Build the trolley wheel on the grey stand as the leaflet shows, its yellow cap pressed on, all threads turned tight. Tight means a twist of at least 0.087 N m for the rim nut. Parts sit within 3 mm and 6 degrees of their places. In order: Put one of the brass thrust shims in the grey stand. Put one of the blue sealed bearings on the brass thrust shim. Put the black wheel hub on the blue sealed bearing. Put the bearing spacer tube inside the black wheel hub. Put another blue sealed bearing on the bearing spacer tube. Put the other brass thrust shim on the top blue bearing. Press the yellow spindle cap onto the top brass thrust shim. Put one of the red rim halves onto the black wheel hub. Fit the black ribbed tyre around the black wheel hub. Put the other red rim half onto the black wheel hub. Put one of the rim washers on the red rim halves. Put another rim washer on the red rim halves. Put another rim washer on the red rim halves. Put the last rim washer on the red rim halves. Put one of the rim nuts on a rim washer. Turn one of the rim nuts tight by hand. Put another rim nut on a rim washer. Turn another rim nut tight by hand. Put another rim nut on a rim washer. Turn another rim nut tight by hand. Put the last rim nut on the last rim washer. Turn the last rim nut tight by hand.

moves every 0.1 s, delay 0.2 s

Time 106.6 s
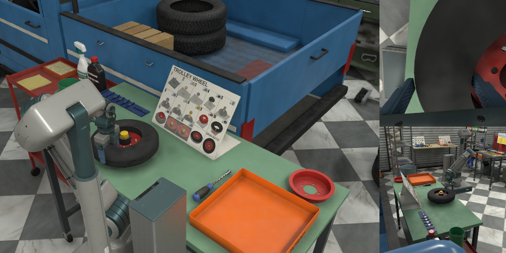C535 R422753557500600500543500590086e395653484

R501492500
R501483500
R503476500
R507475499501502501483
R523479496501506502500
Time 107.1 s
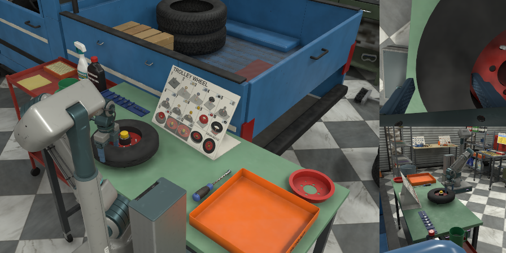C535 R422749557500600500543500590086e397651481

R542484493502511503500
R558491491502515504500e523490503
R565496490503516504500
R567500489504517504500
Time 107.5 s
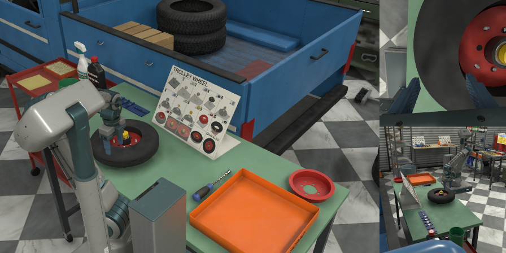C535 R437741555496600503555500584069e405647480

R569501489504517504500
R569502489504518504500
R569503490504518503500
R568503490505517503500
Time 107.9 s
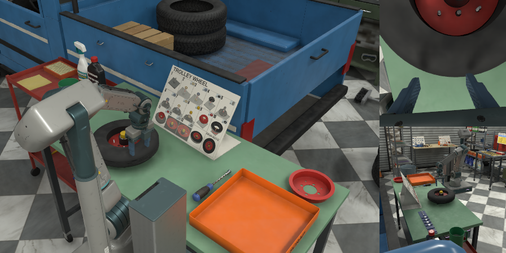C535 R465741551491599510573500568069e418644485

R569502489505517503500
R570502489505518502500
R570502490505518502500
R570502490505517502500
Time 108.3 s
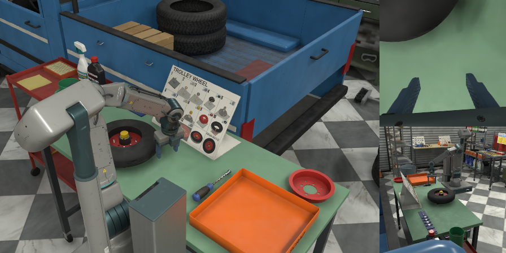C535 R493742547490598519588500548069e431645495

R571502489506517501500
R571502489506518501500
R570502489506518501500
R571502489506518500500e545521522
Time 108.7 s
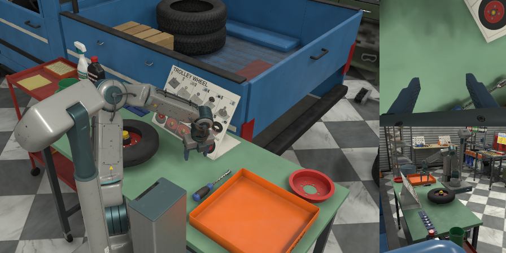C535 R521743543493596529597500525069e447650507

R571502489506518499500e546522518
R571502489506518499500e548523513
R571502489506517499500e550524508
R571502489506517499500e549526504
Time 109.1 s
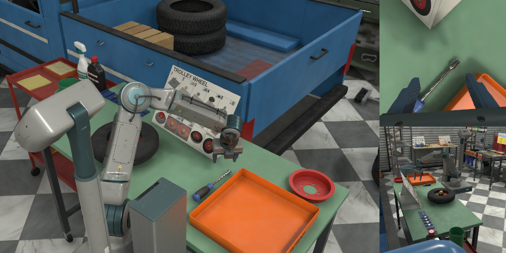C535 R550744539500593537600499500069e466659515

R571501489506518499500e549526500
R572501489507518498500e548528497
R572501489507518497500
R571502489506518497500
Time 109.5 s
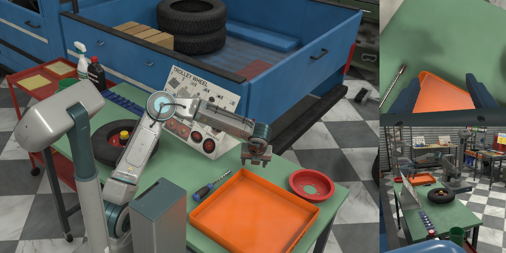C535 R575745535509590542598500479069e487671516

R571502489505518497500
R570504489505517497500
R566506490505516496500
R555509491505514496500
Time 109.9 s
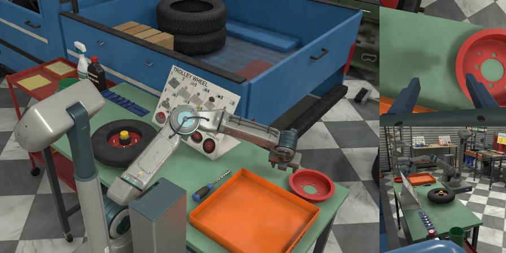C535 R604746530523586545590500456069e506684510

R542511494504511497500
R526511498502507498500
R514510500501504498500
R505506501
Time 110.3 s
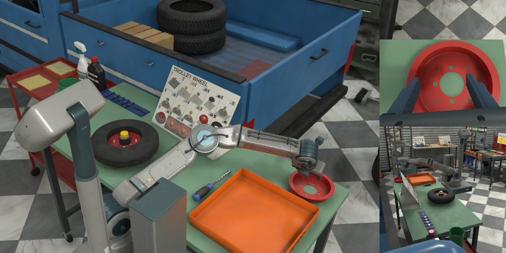C535 R625751527533583545581500441069e518695503

hold
hold
hold
hold
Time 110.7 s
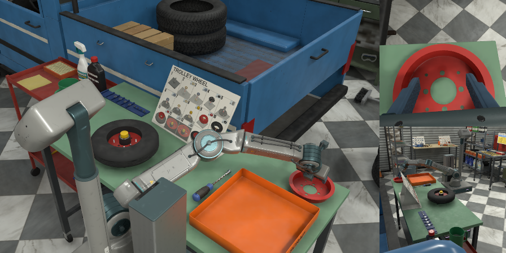C535 R627753527535582544579499439069e518696503

hold
R498506499e500503504
R497513498500501500500e499505507
R498522499
R499526500
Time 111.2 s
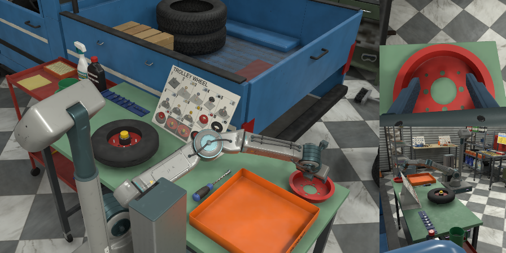C535 R627754527535582544579499439069e518697505

R499525500
R500518500
R499511500
R500508499
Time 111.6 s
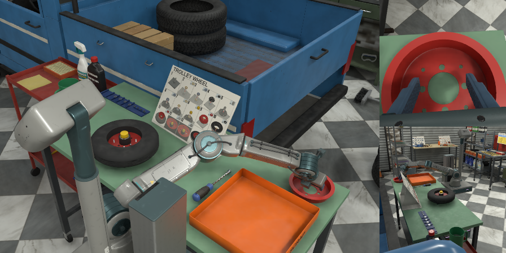C535 R626764527536582544579499438069e518700506

R500505500
R500504500
hold
R500504500500500500497
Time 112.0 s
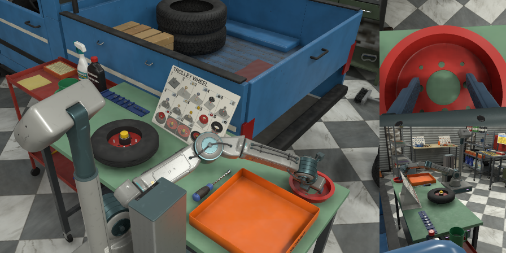C535 R626766526536582545579499438069e519701506

hold
R500504500499500501496
hold
R501504499499500500497
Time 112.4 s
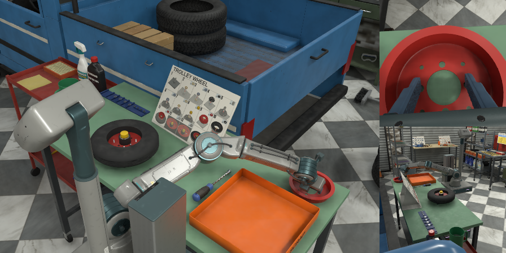C535 R626766527536582545579500438063e519701506

hold
R500503500
hold
R500503500499500500496
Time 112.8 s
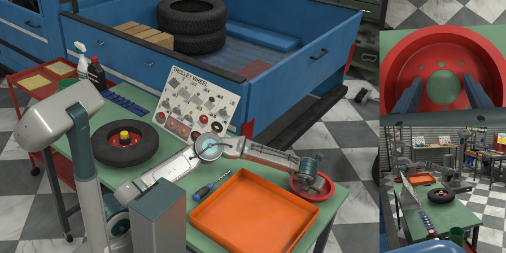C535 R626766526535582545579500438061e519701506

hold
R500503500499500500490
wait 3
R500496500
R500488500
R500470500
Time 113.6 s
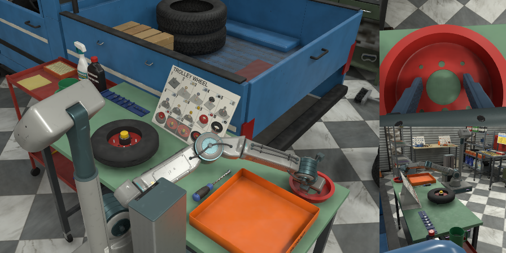C535 R626766526535582545579500438061e519701506

R500452500
R500435499501500499500e495479493
R499429500
R494425502501499499500
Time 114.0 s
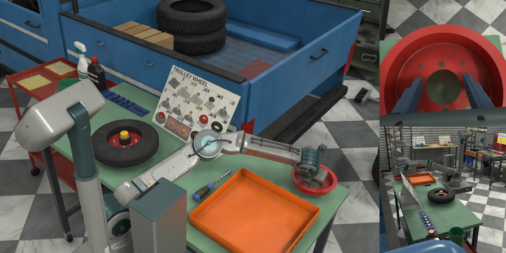C535 R626751526535583544579499438061e518695504

R488428503500497500500
R476435507500494500500
R463445511500492500500
R448461518501489499500e459462518
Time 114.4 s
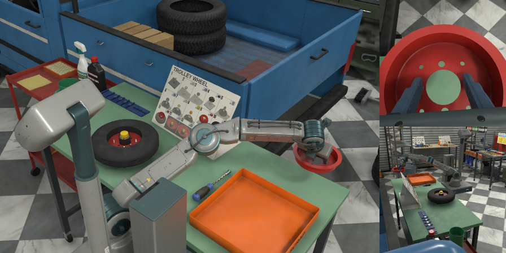C535 R622723528533583545581499441061e514685500

R437475521501486500500
R431492523500484500500
R428500523500484500500
R427506523500484500500e446469510
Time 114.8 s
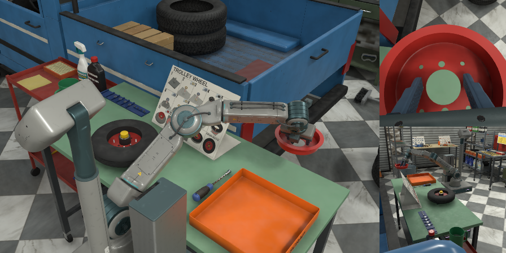C535 R599712535525582551590499457061e495669506

R428508523500484501500
R429509522499484501500
R429508522500484500500
R428507522500484500500
